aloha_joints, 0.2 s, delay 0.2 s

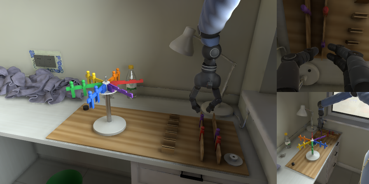R joints 94 57 -126 70 -60 13 16, 787 -698 115, 0 0 -100, 0 100 0, 24, tips 0 -24 177, 15 23 178, -15 22 178. Torso joints 850. Base. Camera -56 -614 558, 88 24 -41, 25 -97 -1
[1.648, 0.997, -2.203, 1.222, -1.045, 0.219, 0.275, 0.16, 0.000, -0.024, 0.177, 0.015, 0.023, 0.178, -0.015, 0.022, 0.178, 0.850, 0.000, 0.000, 0.000]

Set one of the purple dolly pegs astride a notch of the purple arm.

[1.566, 0.999, -2.123, 1.191, -1.039, 0.188, 0.259, 0.16, 0.000, -0.024, 0.176, 0.015, 0.023, 0.178, -0.015, 0.023, 0.178, 0.850, 0.000, 0.000, 0.000]
